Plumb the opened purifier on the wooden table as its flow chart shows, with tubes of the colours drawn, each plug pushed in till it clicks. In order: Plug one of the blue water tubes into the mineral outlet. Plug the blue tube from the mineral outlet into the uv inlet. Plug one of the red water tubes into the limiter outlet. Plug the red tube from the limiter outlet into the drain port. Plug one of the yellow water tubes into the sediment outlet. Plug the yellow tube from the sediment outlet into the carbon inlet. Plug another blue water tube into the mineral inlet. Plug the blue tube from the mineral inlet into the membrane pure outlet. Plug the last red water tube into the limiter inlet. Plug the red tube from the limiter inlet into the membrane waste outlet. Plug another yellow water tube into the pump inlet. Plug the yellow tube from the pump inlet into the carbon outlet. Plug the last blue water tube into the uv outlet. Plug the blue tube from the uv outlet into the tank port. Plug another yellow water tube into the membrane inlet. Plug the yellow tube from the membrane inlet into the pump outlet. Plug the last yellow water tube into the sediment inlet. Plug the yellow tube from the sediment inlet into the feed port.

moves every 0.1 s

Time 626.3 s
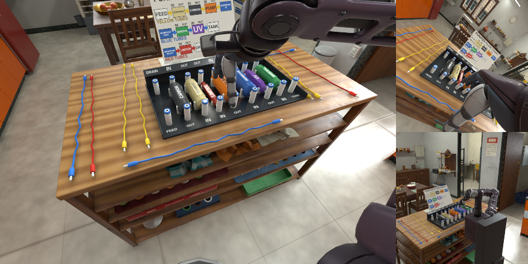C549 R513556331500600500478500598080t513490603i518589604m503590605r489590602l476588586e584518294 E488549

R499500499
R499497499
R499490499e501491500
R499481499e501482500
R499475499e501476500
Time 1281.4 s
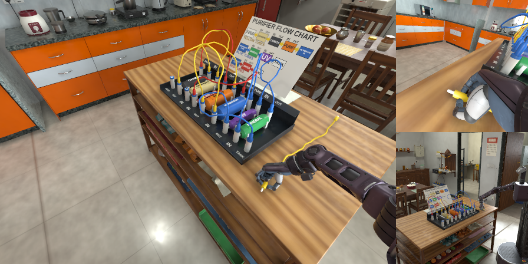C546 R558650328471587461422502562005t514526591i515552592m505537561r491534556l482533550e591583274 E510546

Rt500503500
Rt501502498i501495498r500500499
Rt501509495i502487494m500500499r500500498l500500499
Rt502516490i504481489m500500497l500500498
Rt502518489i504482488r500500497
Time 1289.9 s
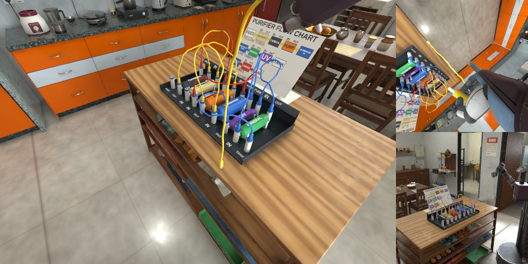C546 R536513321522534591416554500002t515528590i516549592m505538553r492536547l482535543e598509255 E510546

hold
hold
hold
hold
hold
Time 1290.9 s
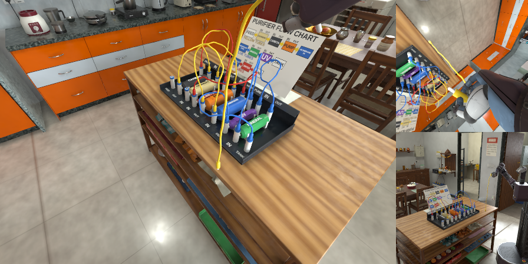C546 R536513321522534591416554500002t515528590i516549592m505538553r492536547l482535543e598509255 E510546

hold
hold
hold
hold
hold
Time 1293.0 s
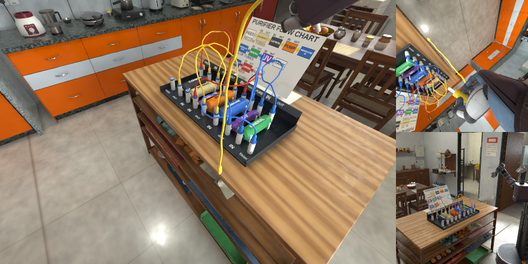C546 R536513321522534591416555500002t515528590i516549592m505538553r492536547l482535543e598509255 E510546

B511528488
B513532486
B514536484
Rt502518490i504481486 B515539483
B517543482
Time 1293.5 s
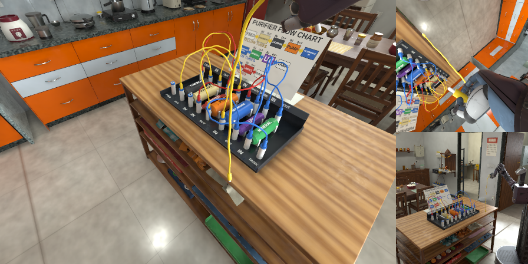C546 R536513321522534591416555500002t515528590i516549592m505538553r492536547l482535543e599509254 E510546

B519547480
B520550478
B521553477
B522556475
B524559474
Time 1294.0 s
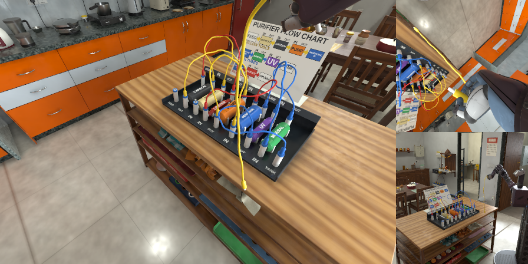C546 R536513321522534591416555500002t515528590i515549592m505538553r492536547l482535543e600509254 E510546

B525560473
B526564472
B526565471
B527568471
B528568471
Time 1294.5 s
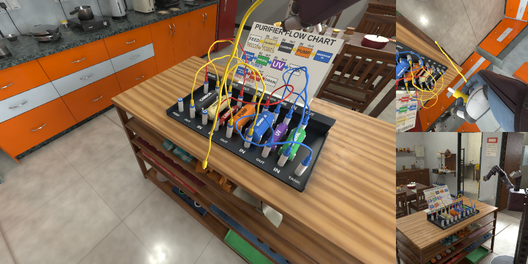C546 R536513321522534591416555500002t515528590i515549592m505538553r492536547l482535543e601509254 E510546

B528569470
B529570469
B529572468
B529572468
B529572468
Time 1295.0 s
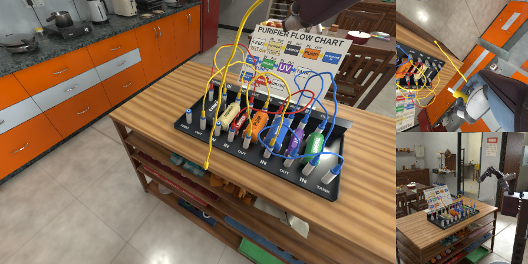C546 R536513321522534591416555500002t515528590i515549592m505538553r492536547l482535543e601509254 E510546

B530572469
B530572469
B529571469
B529570469
B528569470
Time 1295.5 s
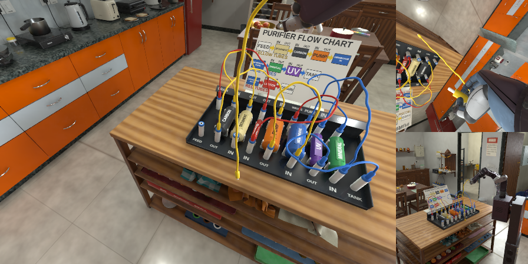C546 R536513321522534591416555500002t515528590i515549592m505538553r492536547l482535543e601510254 E510546

B528569470
B527567470
B526564472
B525562473
B524560474
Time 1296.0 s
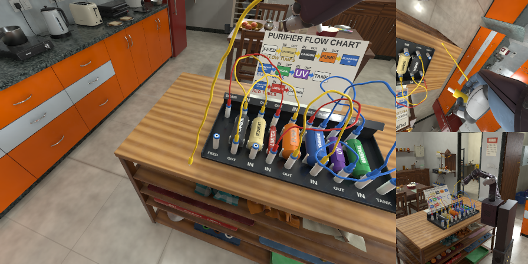C546 R536513321522534591416555500002t515528590i515549592m505538553r492536547l482535543e601510254 E510546

B523558475
B522555476
B521551477
B520548478
B518545481
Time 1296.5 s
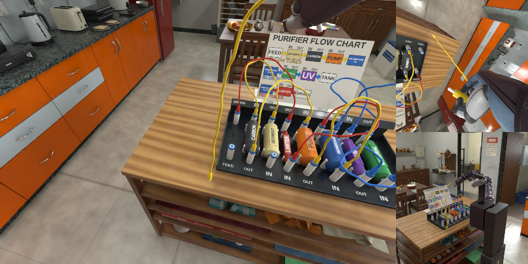C546 R536513321522534591416555500002t515528590i515549592m505538553r492536547l482535543e600510254 E510546

B516542482
B514538484
B513534485
B512530487
B510526488
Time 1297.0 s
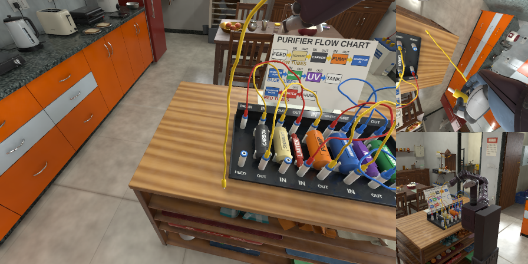C546 R536513321522534591416555500002t515528590i515549592m505538553r492536547l482535543e599510254 E510546

B509522490
B507518492
B505513495
B503509496
B502505498
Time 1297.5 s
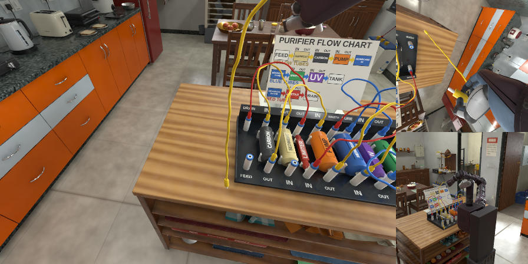C546 R536513321522534591416555500002t515528590i515549592m505538553r492536547l482535543e598510254 E510546

hold
hold
hold
hold
hold
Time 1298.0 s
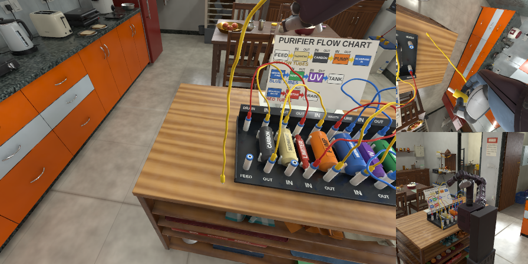C546 R536513321522534591416554500002t515528590i515549592m505538553r492536547l482535543e598509255 E510546

hold
hold
hold
hold
hold
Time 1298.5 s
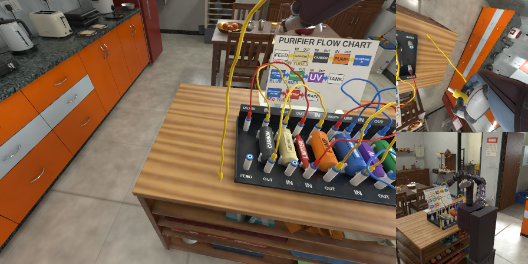C546 R536513321522534591416554500002t515528590i515549592m505538553r492536547l482535543e598509255 E510546

hold
hold
hold
hold
hold
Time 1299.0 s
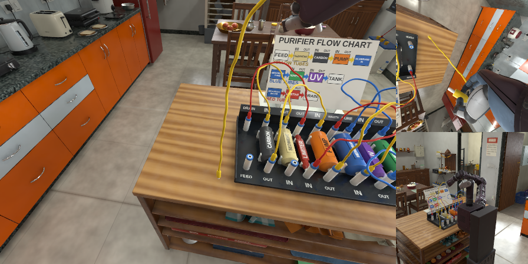C546 R536513321522534591416554500002t515528590i515549592m505538553r492536547l482535543e598509255 E510546

hold
hold
hold
hold
hold
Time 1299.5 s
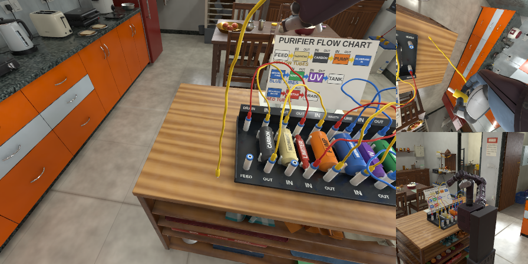C546 R536513321522534591416554500002t515528590i515549592m505538553r492536547l482535543e598509255 E510546

hold
hold
hold
hold
hold
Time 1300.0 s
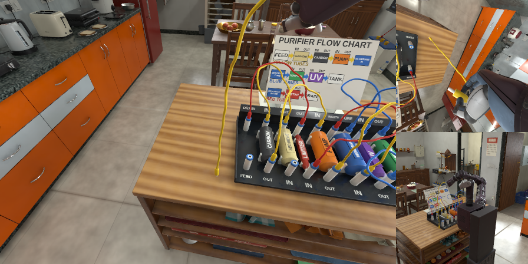C546 R536513321522534591416554500002t515528590i515549592m505538553r492536547l482535543e598509255 E510546

hold
hold
hold
hold
hold
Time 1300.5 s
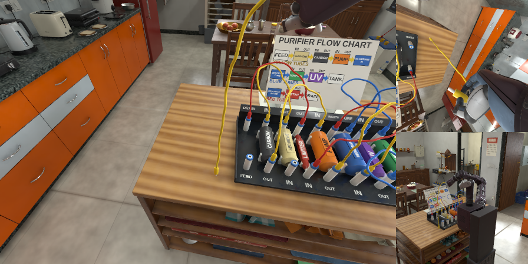C546 R536513321522534591416554500002t515528590i515549592m505538553r492536547l482535543e598509255 E510546

hold
hold
hold
R497500500
R495500501500499500500
R491500502500497500500
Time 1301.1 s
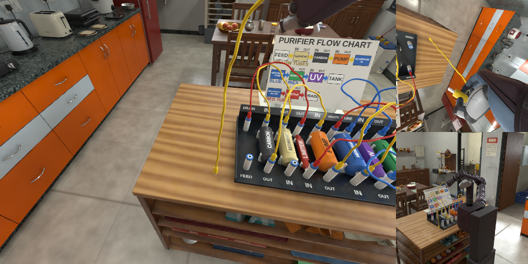C546 R535513321521534592416555499002t515528590i515549592m505538553r492536547l482535543e597509255 E510546

R488499503500495500500
R484499504500494500500
R481500506501493500500
R477500507501491500500
R473500508501490500500i504481485
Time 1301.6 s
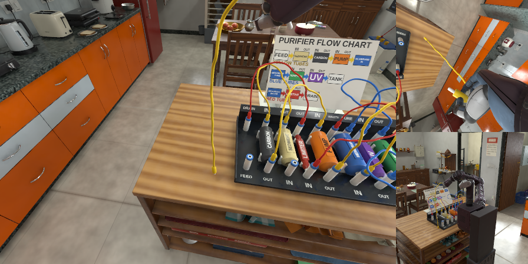C546 R526513324509534594417555489002t515528590i515549592m505538553r492536547l482535543e594509260 E510546

R469499509501488500500
R466500510500487500500e486498518
R462500511500485501500e483498520
R459500513501484501500
R458500513501483500500
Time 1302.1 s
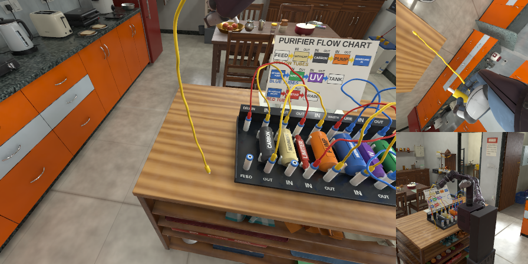C546 R506513330485533593422554468002t515528590i516549592m505538553r492536547l482535543e585508271 E510546

R458500513501483500500
R460500512501485501500
R463500511501486501500
R468500509501487500500e477505518
R471500508501489500500e478504515
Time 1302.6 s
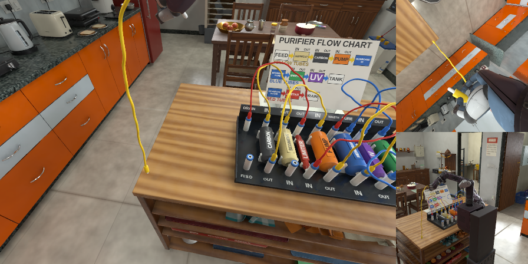C546 R487513336461532586433555449002t515528590i516549592m505538553r492536547l482535543e572511283 E510546

R475499507501491501500e481504513
R479499506501492501500
R483500504500493500500
R487500502500495500500
R492502501
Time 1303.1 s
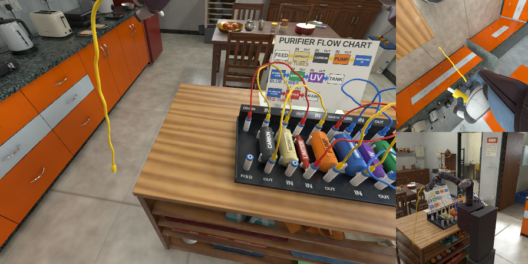C546 R478513338451532581439554442002t515528590i516549592m505538553r492536547l482535543e564513289 E510546

R497504500
R499509499
R500513499500499500500
R501518500
R503522501
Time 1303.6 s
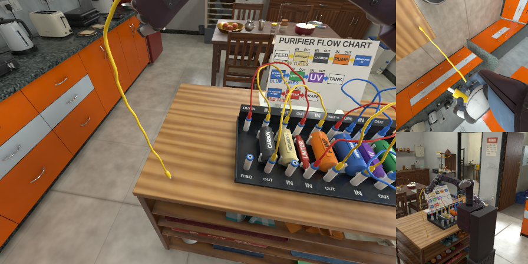C546 R478520339450532581440554441002t515528590i516549592m505538553r492536547l482535543e565517290 E510546

R505526500e513512500
R509528500e516513499
R515529500e521517498
R521531500e524521497
R528533501e529524493
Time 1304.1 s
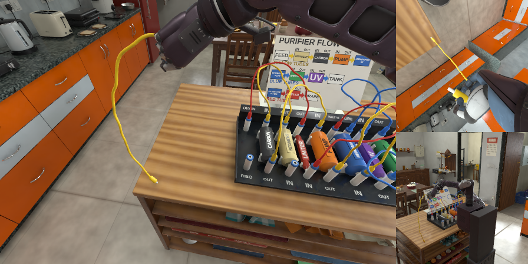C546 R486535339450532581440554441002t515528590i516549592m505538553r492536547l482535543e575525290 E510546

R534533502e531526490
R538532502e531525487
R540530502e531526484
R542528502e530525481
R543527501e528523479
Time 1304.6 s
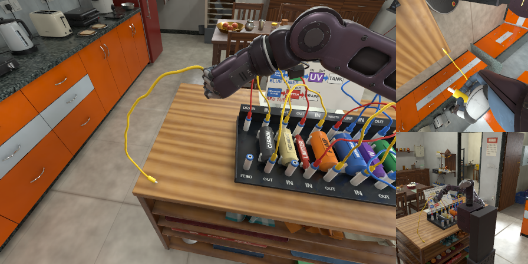C546 R508551341450532581440554441002t515528590i516549592m505538553r492536547l482535543e591538282 E510546

R543525501
R543525501500500500500
R543525501499502501500
R542524500498504502500
R542524499497507503500e519514473
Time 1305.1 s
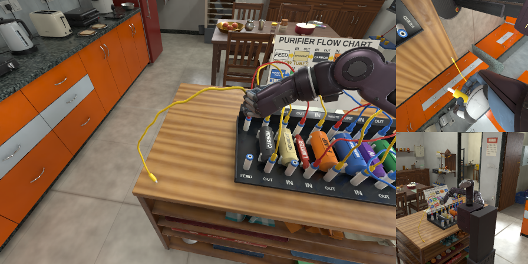C546 R531565342452532582436552443002t515528590i516549592m505538553r492536547l482535543e603550270 E510546

R540524498495509505500e517512472
R538523497494512506500e515512472
R538524496493515507500e514511471
R537525495493516509500e513509470
R536526494493516509500
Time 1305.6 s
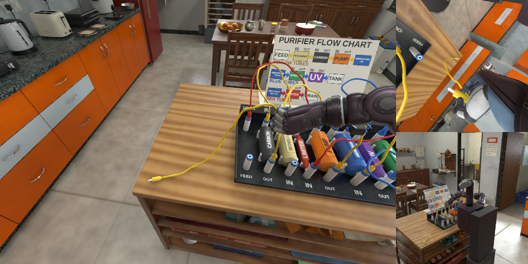C546 R552578340468536588418536455002t515528590i516549592m505538553r492536547l482535543e611555255 E510546

R536526492494515509500
R535527491494515510500
R534529492494515510500
R533531493494515510500
R530533496494515511500
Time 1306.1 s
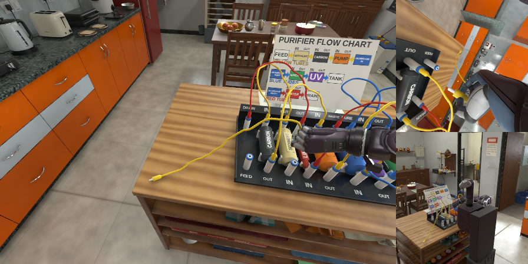C546 R571593337485542589404516477002t515528590i516549592m505538553r492536547l482535543e614560242 E510546

R527535499494515511500
R522536504495513510500
R518537507496512509500e495524501
R512534510497509507500e493527504
R508530511498507505500e491528506
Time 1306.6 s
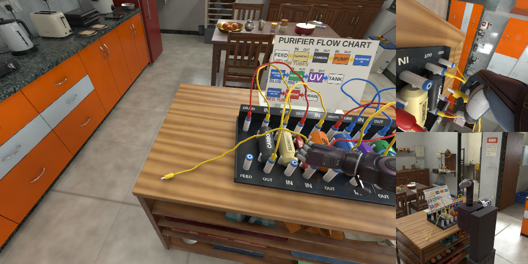C546 R581612340496548588400498496002t515528590i516549592m505538553r492536547l482535543e613571240 E510546

R504522510499504503500e491525507
R502517508e492520505
R500510505500501500500e495513504
R500505503500501500500
R499502501
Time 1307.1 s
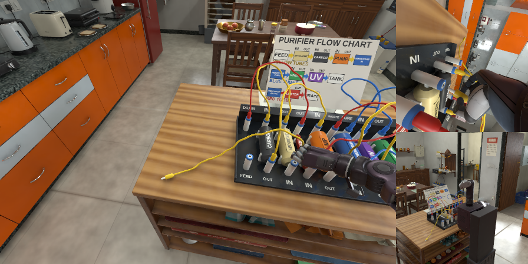C546 R583619343498548588400496499002t515528590i516549592m505538553r492536547l482535543e609580243 E510546

R499500500
hold
hold
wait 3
R498501500501500501500
R497502501
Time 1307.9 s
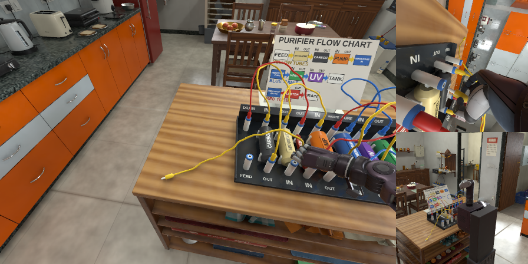C546 R583619343498548588400496500002t515528590i516549592m505538553r492536547l482535543e609580243 E510546

R496503501501500501500e496510499
R496503501502500501500
hold
hold
Rt503518490i504481484
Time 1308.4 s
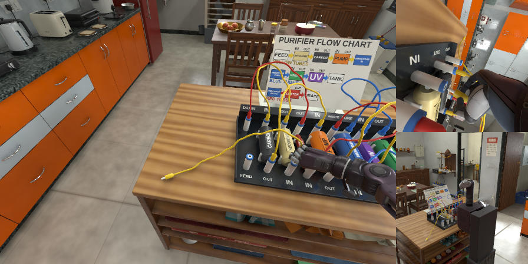C546 R582620344497546589400494499002t515528590i516549592m505538553r492536547l482535543e608583242 E510546

hold
hold
hold
hold
hold
hold
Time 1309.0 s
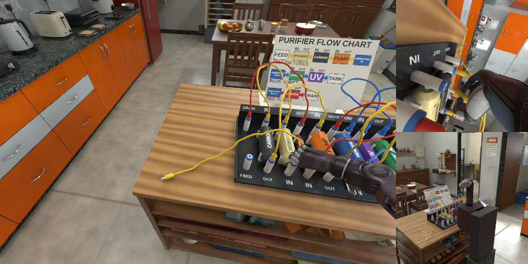C546 R582620344497546589400494499002t515528590i516549591m505538553r492536547l482535543e608583242 E510546

hold
hold
R498502500
R498504500
R498504500e496508500
R499503500e496508500
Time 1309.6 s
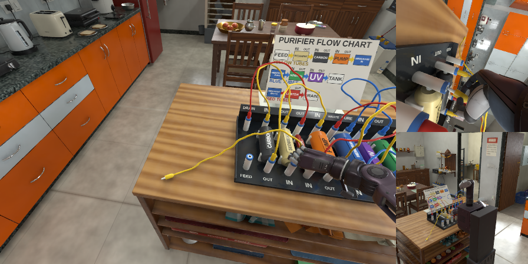C546 R581622344497546589400494499002t515528590i516549591m505538553r492536547l482535543e607585243 E510546

R499503501e497505501
R499502502e498503502
R499502502e498504502
R499502501e497506500
R498502498502500500500e497507496
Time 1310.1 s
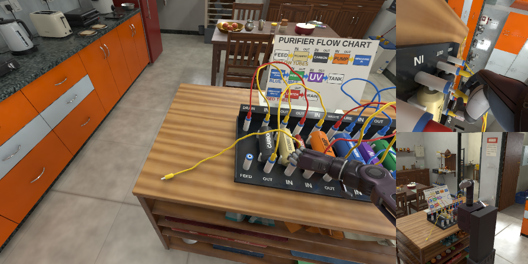C546 R582623344497546589400494499002t515528590i516549591m505538553r492536547l482535543e606587243 E510546

R498501496504500499500e497507493
R498501495504500499500e497508491
R498501495504501499500e497509491
R499501495504501500500e497509491
R499501494504500500500e497508492
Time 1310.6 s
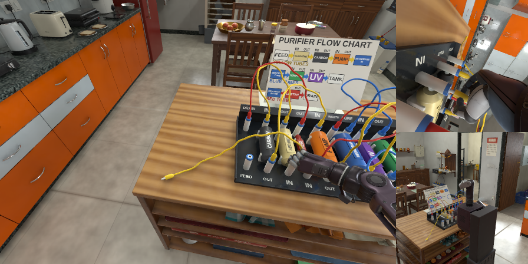C546 R582623342498539592400495500003t515528590i515549591m505538553r492536547l482535543e604591239 E510546

Re498505495
hold
hold
hold
hold
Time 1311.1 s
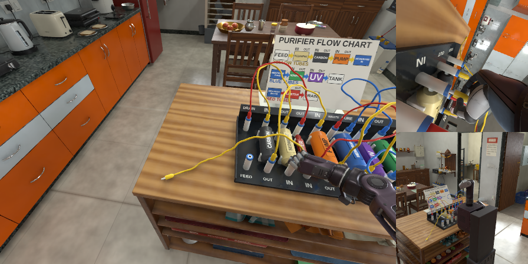C546 R582623342498537593400495499003t514528590i515549591m505538553r492536547l482535543e604592238 E510546

R499502499
R499504498
R499506498e495508499
R500508499e493510499
R501508500t504518490i504482486
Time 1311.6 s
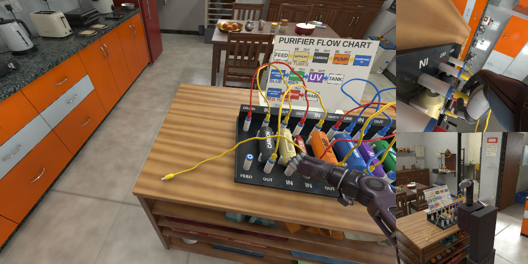C546 R582625342498537593400495499003t514528590i515549591m505538553r492536547l482535543e603595238 E510546

R501509500
R501509500
R502509500
R502509500
R501507500
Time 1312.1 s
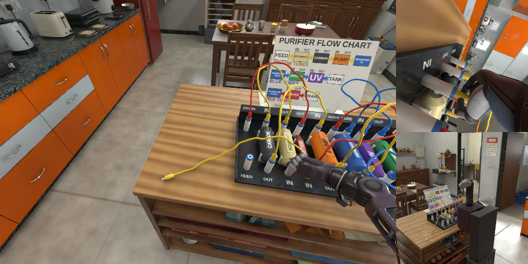C546 R583626342498537593400495499002t513528590i515550591m505538553r492536547l482535543e602596239 E510546

R501507499
R501508499
hold
Rt504518489i504481488
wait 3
R500503499
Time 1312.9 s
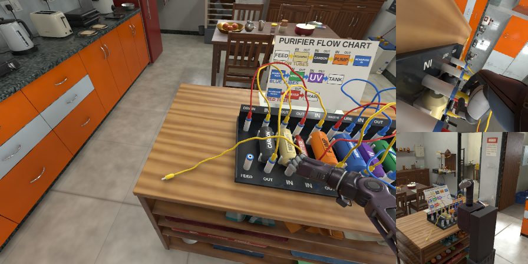C546 R583627342498537593400495499002t512529590i515550592m505538553r492536547l482535543e602597239 E510546

R499500499
R498498499
R498497499t503514492i503485491
R499497499t501505497i501494497
Rt499499500i500501500
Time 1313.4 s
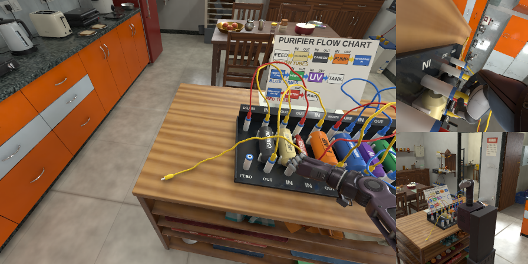C546 R582626341498538592400495499003t513528590i515550592m505538553r492536547l482535543e601596238 E510546

Rt499497500i499503500
Rt499496499i499505500
R499499500t500491500i499510499m500499504r500498502l500500501
Rt501493501m500500505r500497503l500498504
Rt501496501i499505500m500500505r500498505l500499503
